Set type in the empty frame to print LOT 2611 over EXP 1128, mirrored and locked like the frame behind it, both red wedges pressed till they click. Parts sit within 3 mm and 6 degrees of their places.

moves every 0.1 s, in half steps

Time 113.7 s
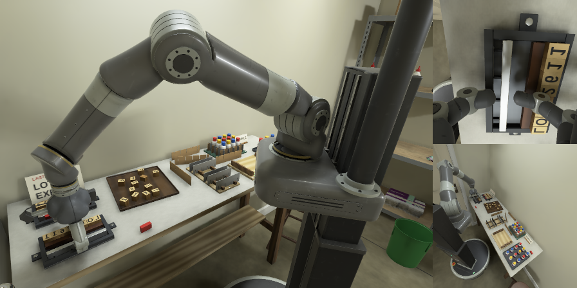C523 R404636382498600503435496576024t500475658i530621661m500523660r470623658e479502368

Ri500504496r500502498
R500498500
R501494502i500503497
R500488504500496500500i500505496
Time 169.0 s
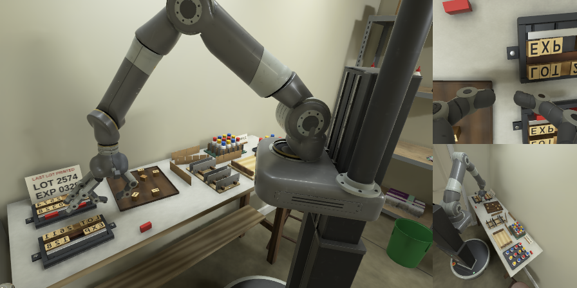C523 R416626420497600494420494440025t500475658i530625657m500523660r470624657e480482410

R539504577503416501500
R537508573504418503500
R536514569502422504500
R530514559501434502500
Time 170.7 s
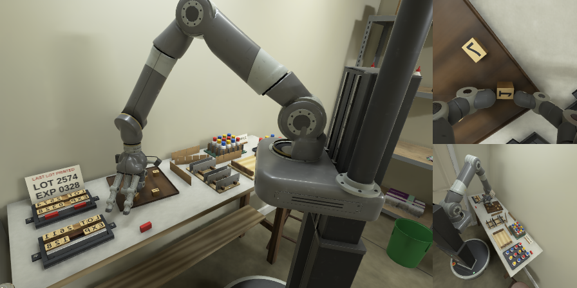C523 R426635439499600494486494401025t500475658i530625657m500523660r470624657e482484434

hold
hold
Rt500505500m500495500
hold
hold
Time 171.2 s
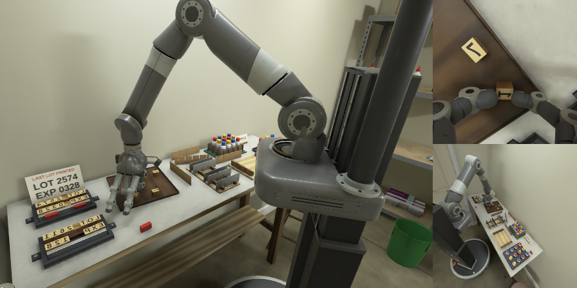C523 R426635439499600494486494401018t500478658i530625657m500519660r470624657e482484434

Rt500500499i500499501m500499499r500499501
Rt500499499i500496503r500496504
Rt500500499i500494505m500498499r500495505
Rt500501500r500494505
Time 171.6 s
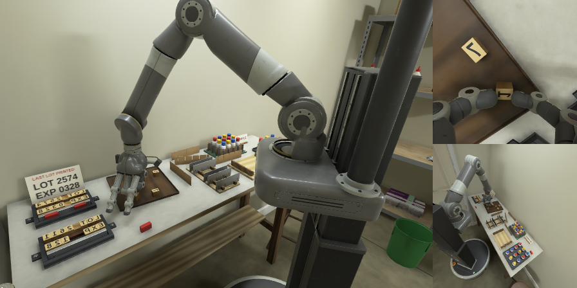C523 R426635439499600494486494401018t500478657i530620661m500519660r470621660e482484434

Ri500496503r500498501
R500496500
R500488500i500498502r500498501
R498478496501504502500
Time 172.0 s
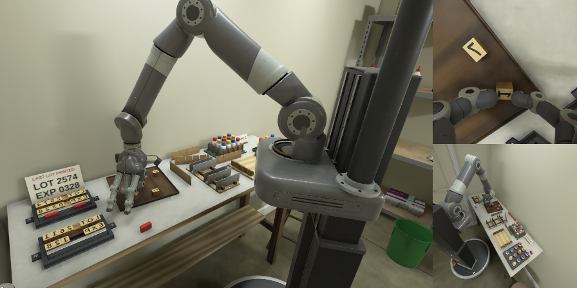C523 R426633439499600494486494401018t500478658i530617663m500519660r470618662e483484434

R496468491501512502500
R489466477500528500500
R481470460499548498500
R474476446499564498500
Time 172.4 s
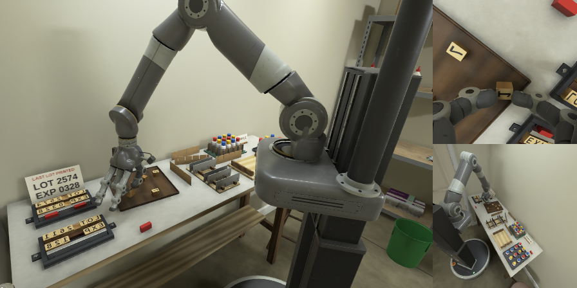C523 R423626433498600494459494409018t500478658i530617664m500519660r470617663e485479427

R469482435500576500500
R467488431500580500500e491502411
R467494431500582500500
R466498430500582500500
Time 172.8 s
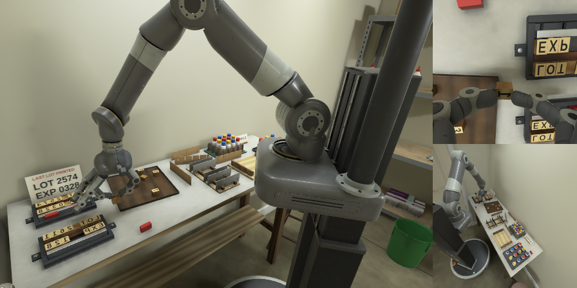C523 R417624420495600496418494443018t500478658i530617664m500519660r470617663e483480409

R467500431500582500500
R468500433500582500500
R467500431500582500500
R467502431500582500500
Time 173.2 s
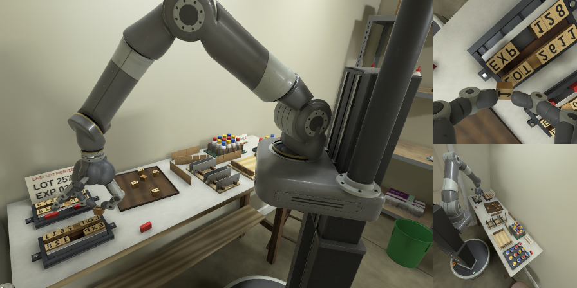C523 R408624403494600500401494511018t500478658i530617664m500519660r470617663e481485391

R467504431501582502500
R468508433501580502500
R469514435501576502500
R475514448500562500500
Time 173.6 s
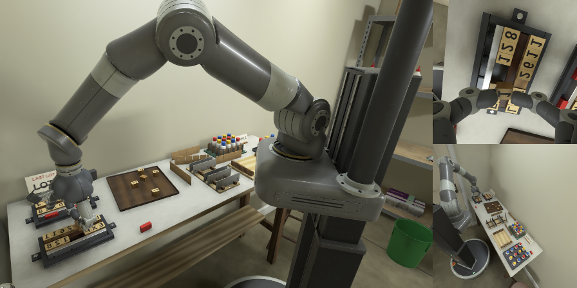C523 R402626390495600504420494560018t500478658i530617664m500519660r470617663e481495373

R483510464500542500500
R490506483499524503500
R497502493
hold
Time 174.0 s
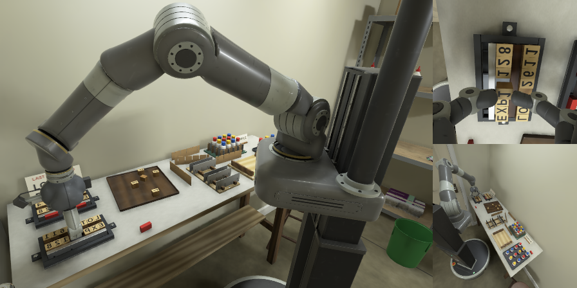C523 R399627385495600505435494576018t500478658i530617664m500519660r470617663e481500368

hold
R501500502500500500500
R501506502498500501500e501502497
R501516502494500505500
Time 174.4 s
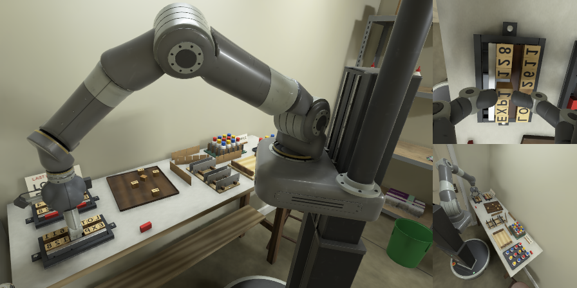C523 R399628385495600503435494576018t500478658i530617664m500519660r470617663e481500368

R504520503492500511500
R505516502490500511500
R506514499493500508500
R503516501
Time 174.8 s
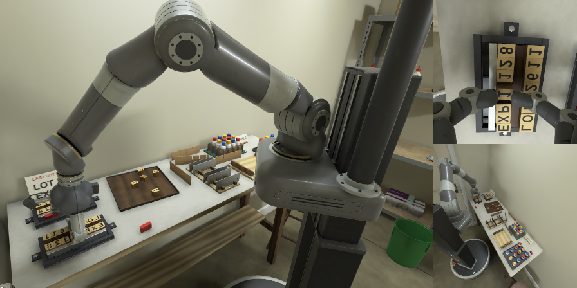C523 R400632385488599498436494576018t500478658i530617664m500519660r470617663e480497371

R497516499
R494512496
R494504496
hold
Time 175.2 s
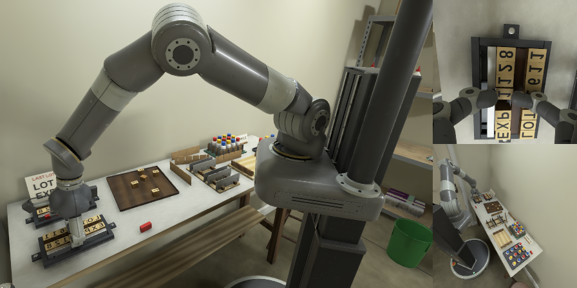C523 R399634385488599498436494576018t500478658i530617664m500519660r470617663e479499371

R500500500
hold
hold
Rm500499500
Rt500500501m500499500
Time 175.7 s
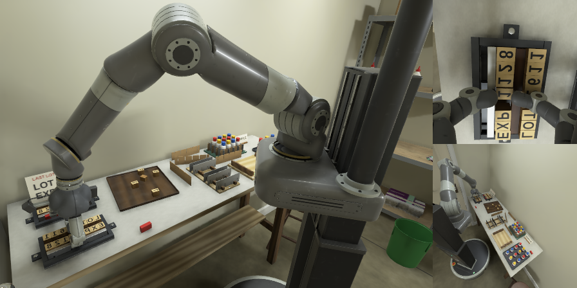C523 R399634385488599498436494576018t500478658i530617664m500519660r470617663e479499371

Rt500498500m500502500
Rt500497500m500503500
Rt500496500i500502498m500505500r500502498
Ri500505496r500505496
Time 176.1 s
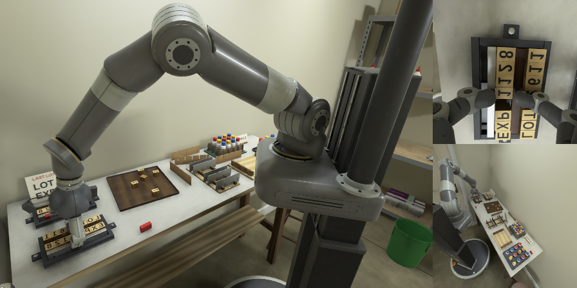C523 R399634385488599498436494576024t500475658i530617663m500522660r470617662e479499371

Ri500506495r500506495
Ri500505495
R500498500i500504497r500504497
R500496500
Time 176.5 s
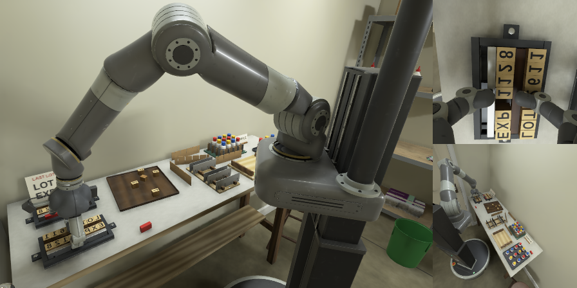C523 R399634385488599498436494576027t500474658i530624657m500524660r470624657e479499371

R501492502
R502488508
R507482523500496500500
R512476548502490499500
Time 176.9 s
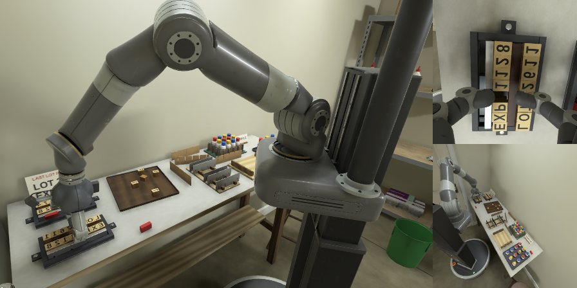C523 R400631388488599498434493575027t500474658i530625657m500524660r470625657e480497373

R519474573501484497500
R526476592501478497500
R529482606503476496500
R530488608503476496500
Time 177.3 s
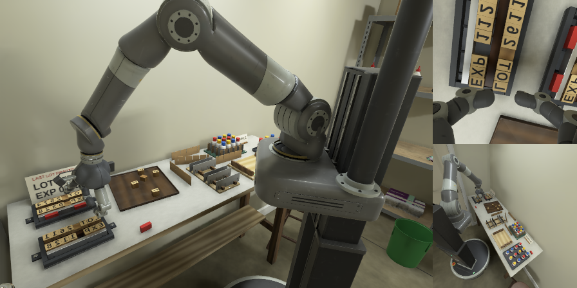C523 R406626409490599498422494563027t500474658i530625657m500524660r470625657e480489385

R530494608503478496500e494482563
R530498608503478496500
R529500608504476498500
R530500608504476498500
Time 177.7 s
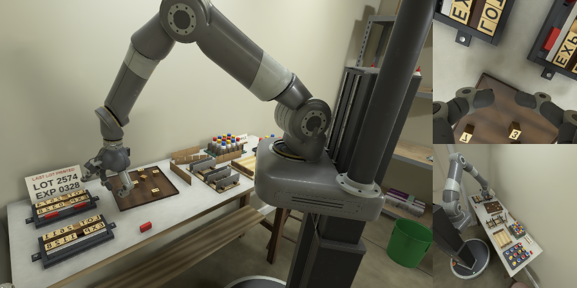C523 R413626432492600498412494547027t500474658i530625657m500524660r470625657e479486401

R529500608504478498500
R529500606504478498500
R529504602504478498500
R527510598504478498500
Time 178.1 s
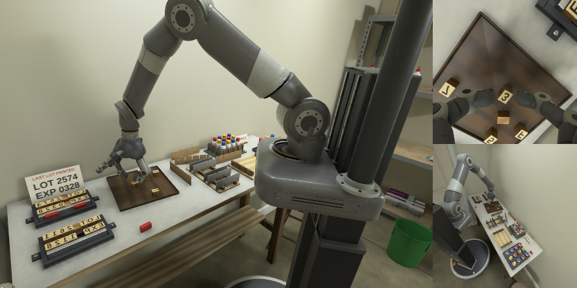C523 R419627455493600499405494531027t500474658i530625657m500524660r470625657e479484416

R525514590504480498500
R523518580504484498500
R518516565504486498500e497514535
R512510543502490499500e497510521
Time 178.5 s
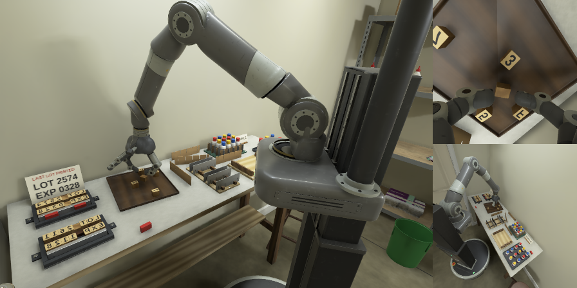C523 R424630472495600501402495519027t500474658i530625657m500524660r470625657e479487428

R507506523
hold
R501500502501500502500
hold
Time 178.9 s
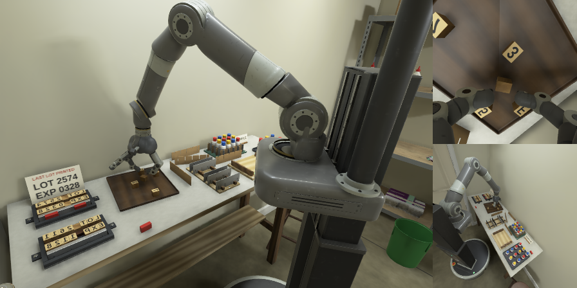C523 R425631474494600501402494517027t500474658i530625657m500524660r470625657e479488430

hold
R499506498
R499514498
R500518500
